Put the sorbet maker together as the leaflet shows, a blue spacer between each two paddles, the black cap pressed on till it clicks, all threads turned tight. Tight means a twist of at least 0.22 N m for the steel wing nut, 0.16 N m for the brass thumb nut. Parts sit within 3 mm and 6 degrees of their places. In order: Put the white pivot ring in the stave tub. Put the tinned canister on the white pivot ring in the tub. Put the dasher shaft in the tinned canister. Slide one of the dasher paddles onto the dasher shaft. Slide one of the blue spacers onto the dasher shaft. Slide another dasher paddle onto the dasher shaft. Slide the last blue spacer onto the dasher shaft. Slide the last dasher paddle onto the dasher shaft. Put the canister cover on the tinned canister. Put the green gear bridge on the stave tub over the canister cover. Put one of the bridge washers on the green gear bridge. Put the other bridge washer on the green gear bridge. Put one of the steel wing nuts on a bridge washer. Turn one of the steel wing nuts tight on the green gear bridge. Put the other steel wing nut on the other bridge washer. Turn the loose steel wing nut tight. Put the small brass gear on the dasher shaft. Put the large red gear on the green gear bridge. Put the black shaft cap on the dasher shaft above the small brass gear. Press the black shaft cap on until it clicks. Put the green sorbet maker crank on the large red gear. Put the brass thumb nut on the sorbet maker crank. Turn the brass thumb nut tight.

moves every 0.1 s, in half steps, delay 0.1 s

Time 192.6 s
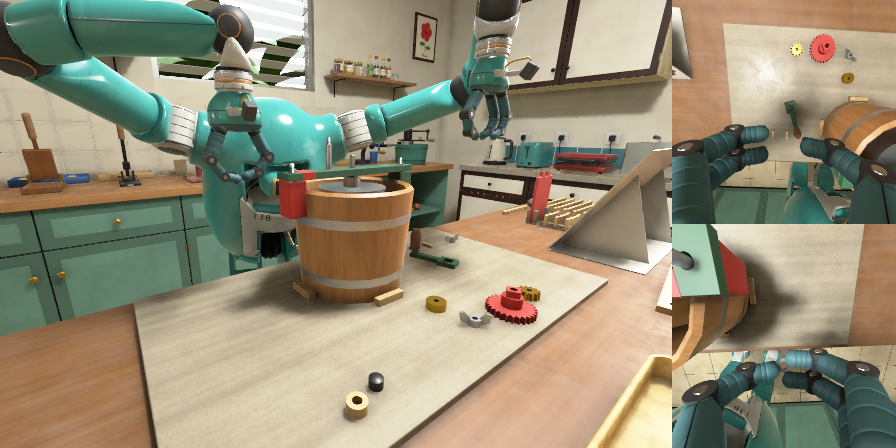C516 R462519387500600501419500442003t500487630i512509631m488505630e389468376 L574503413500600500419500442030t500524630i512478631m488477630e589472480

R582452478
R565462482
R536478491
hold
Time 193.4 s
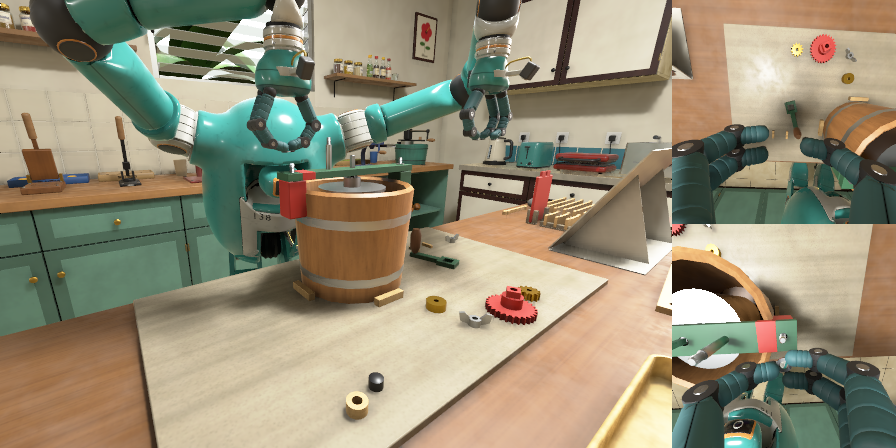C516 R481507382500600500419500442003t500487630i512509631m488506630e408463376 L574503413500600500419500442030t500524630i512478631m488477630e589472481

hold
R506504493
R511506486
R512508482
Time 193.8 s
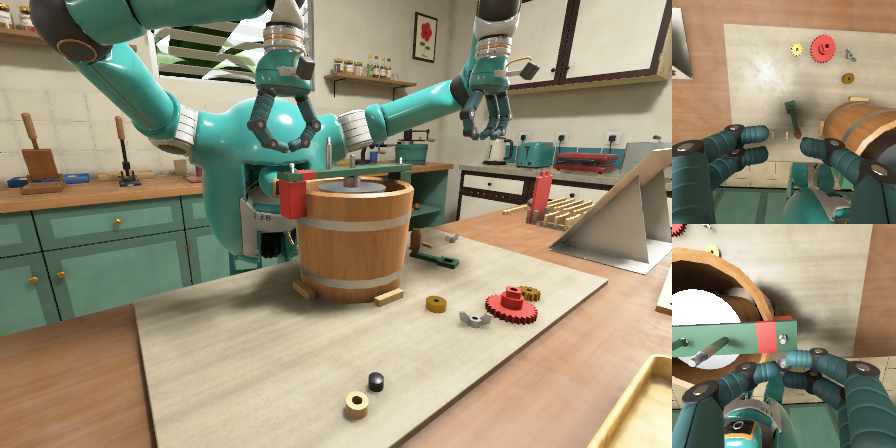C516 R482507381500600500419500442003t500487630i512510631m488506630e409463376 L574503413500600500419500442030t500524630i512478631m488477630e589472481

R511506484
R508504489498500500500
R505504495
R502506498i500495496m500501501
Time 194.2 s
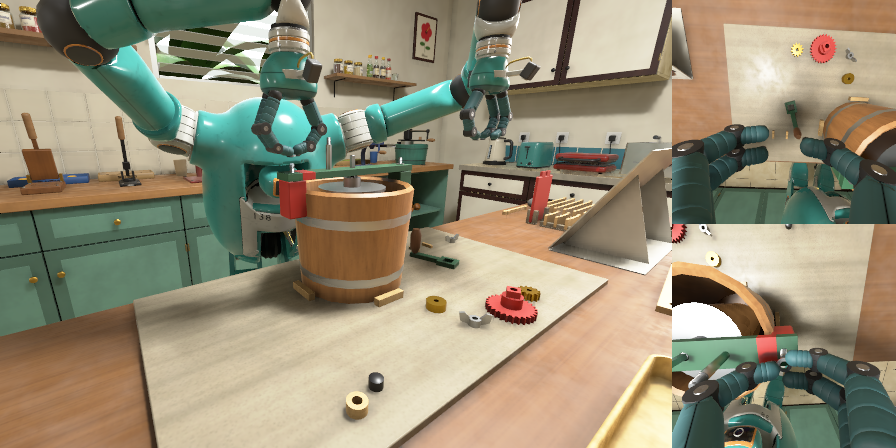C516 R484509378500600500419500442003t500487630i512510631m488506630e411464376 L574503413500600500419500442030t500524630i512478631m488477630e589472481

R500510498
R500512500
R500512500
R500512500
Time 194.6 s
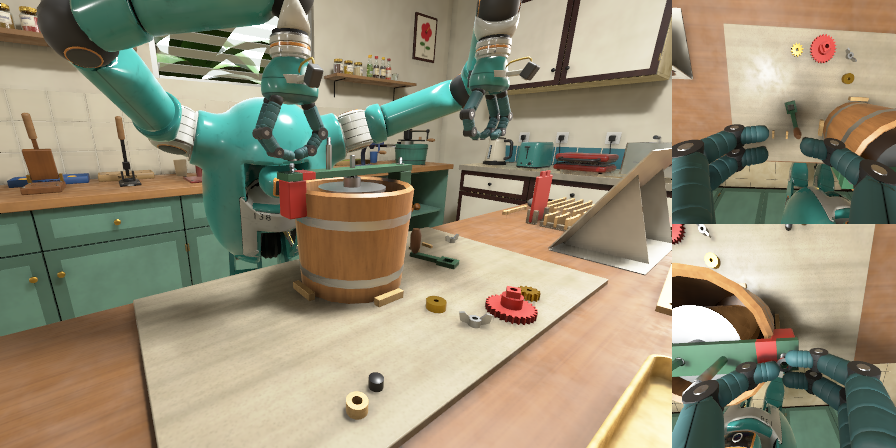C516 R484511378500600499419500442003t500487630i512510631m488506630e411465376 L574503413500600500419500442030t500524630i512478631m488477630e589472481

R500512500
hold
hold
R500500500
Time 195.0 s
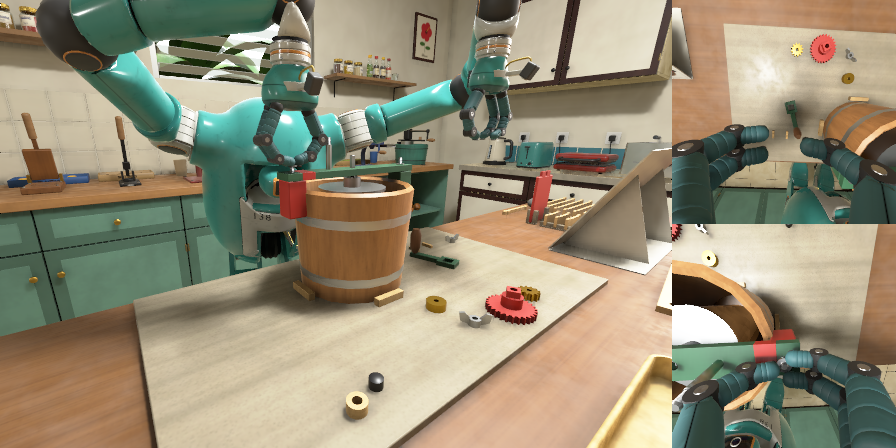C516 R484513378500600499419500442003t500487630i512510630m488506630e411466375 L574503413500600500419500442030t500524630i512478631m488477630e589472481

hold
hold
R500508500
R500516500e498500500
R500514500
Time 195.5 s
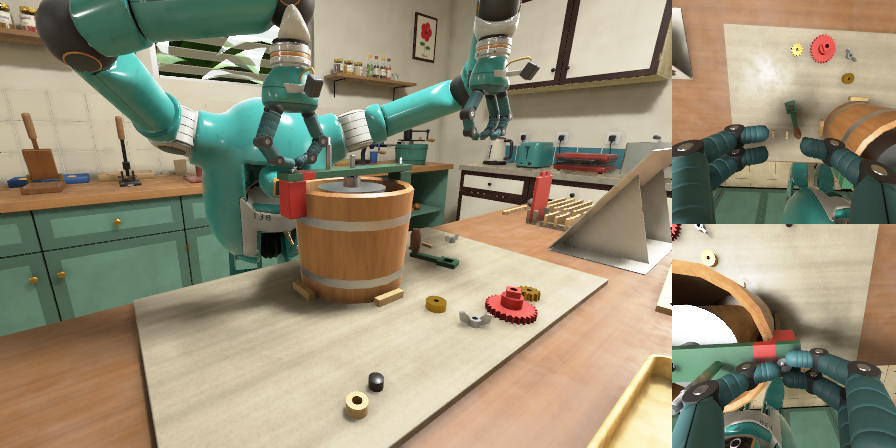C516 R484514378500600499419500442003t500487630i512510630m488506630e411467375 L574503413500600500419500442030t500524630i512478631m488477630e589472481

hold
hold
hold
Rt500502499i500497499
Rt500500499i500499500m500501500
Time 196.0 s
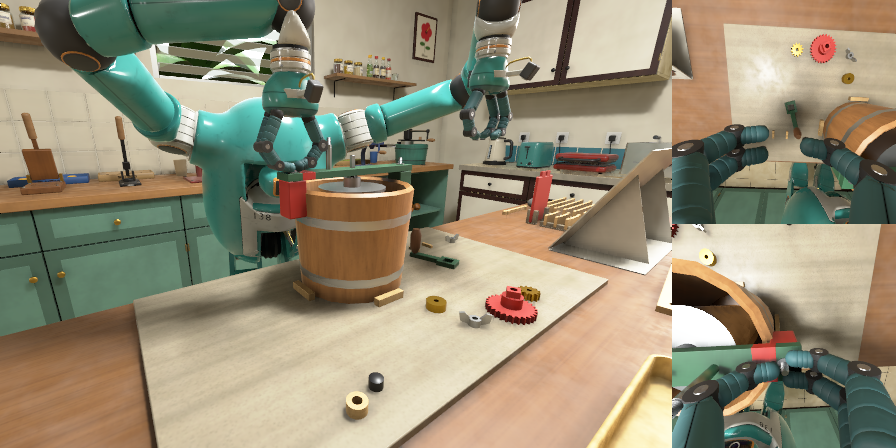C516 R484515378500600499419500442003t500487629i512510630m488506631e410467375 L574503413500600500419500442030t500524630i512478631m488477630e589472481

Rt500498500i500502500m500502500
Rt500497500i500503500m500503500
Rt500495500i500505500m500505500
Rt500492501i500508500m500511500
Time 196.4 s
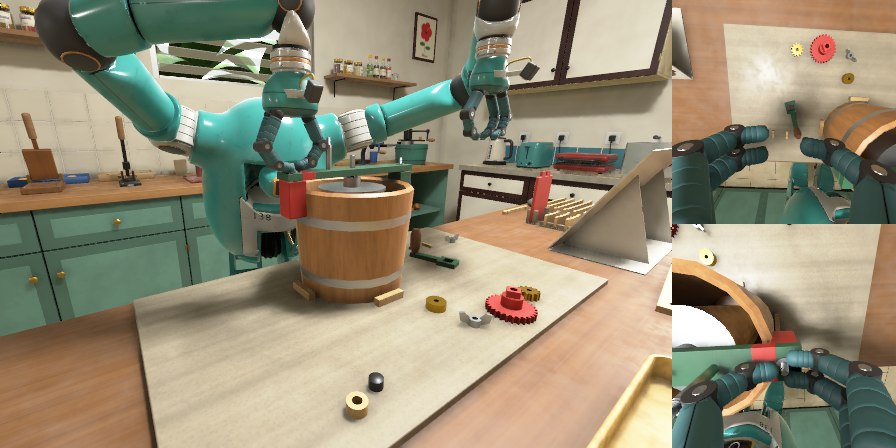C516 R484515378500600499419500442006t500486629i512511631m488507631e410467375 L574503413500600500419500442030t500524630i512478631m488477630e589472481

Rt500487501i500510500m500514500
Rt500487501
Rt500489501
Rt500492501
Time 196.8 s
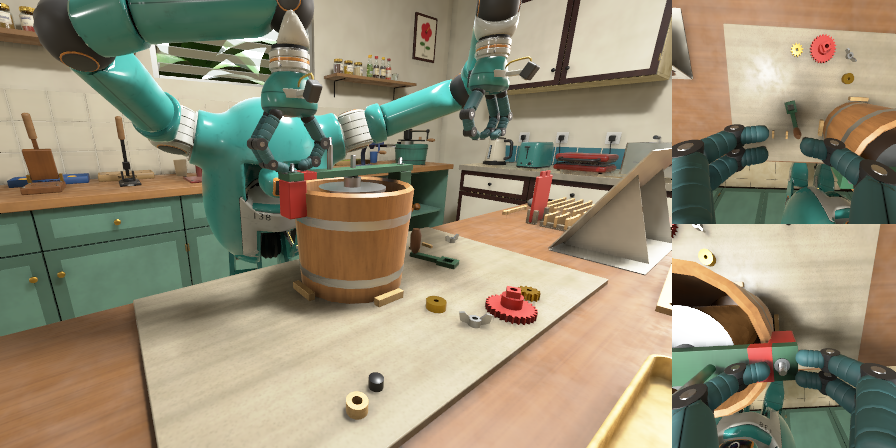C516 R484515377500600499419500442027t500476629i512521631m488520630e410467375 L574503413500600500419500442030t500524630i512478631m488477630e589472481

R504500503
hold
Rt500497501
Rt500499501
hold
Rt500500501
Rt500501500
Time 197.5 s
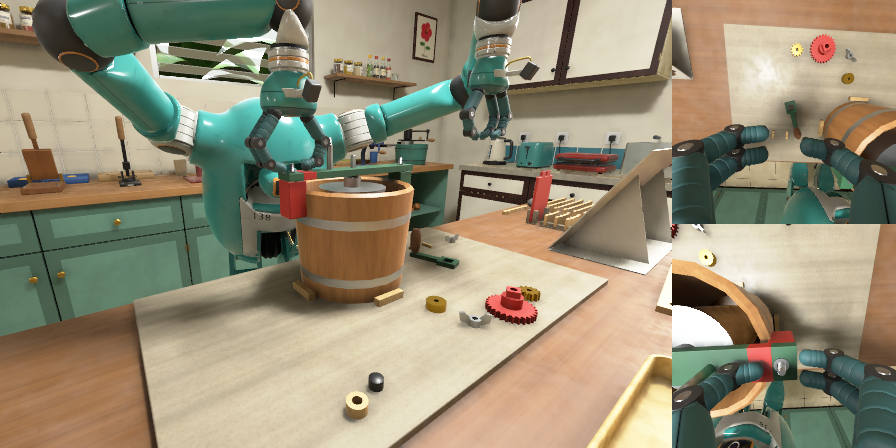C516 R484515377501600500419500442033t500472630i512522631m488523631e410467375 L574503413500600500419500442030t500524630i512478631m488477630e589472481

R504498503t500501500
R502494500t500501500
R502486500t500501500
R502478502t500501500
R502472502t500501499
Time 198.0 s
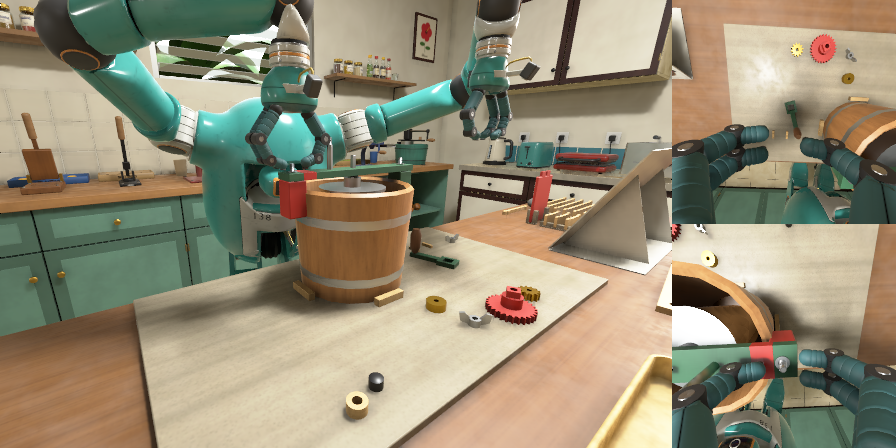C516 R484513377500600499419500442031t500474630i512522631m488523631e410466375 L574503413500600500419500442030t500524630i512478631m488477630e589472481

R502474500t500501499
R500482500t500502500
R500490500t500502500
hold
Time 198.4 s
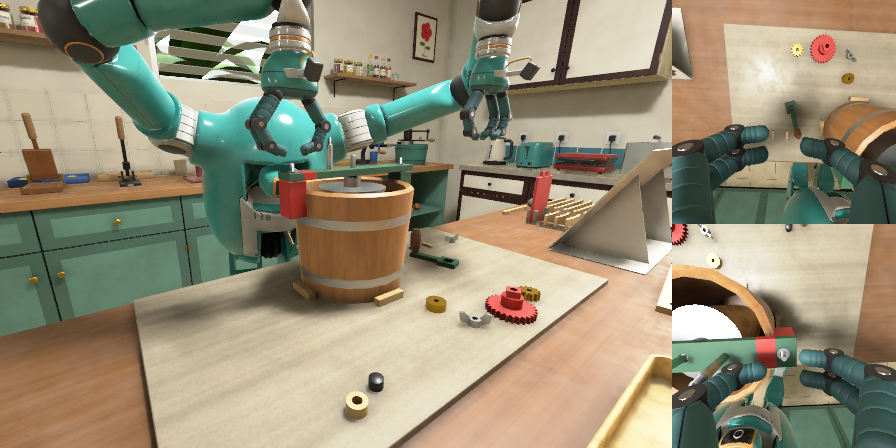C516 R484508378500600499419500442030t500475629i512522631m488523631e411464376 L574503413500600500419500442030t500524630i512478631m488477630e589472481

R500498500
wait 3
Lt500501502i500498502m500498503
Lt500512510i500487510m500487511
Lt500529517i500469517m500469517
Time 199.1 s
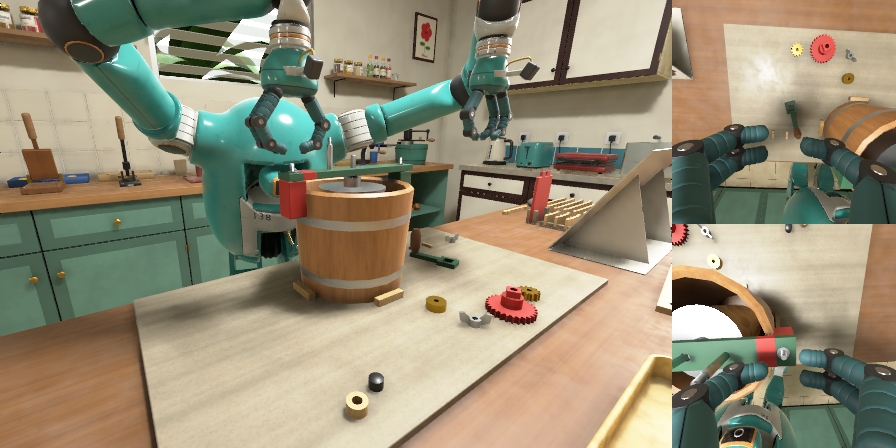C516 R484508378500600499419500442029t500476629i512522631m488523631e411464376 L574503413500600500419500442032t500525631i512476632m488476632e589472481

Lt500540514i500461514m500461514
Lt500537505i500466506m500467506
Lt500523499m500482500
Lt500511498i500489498m500489498
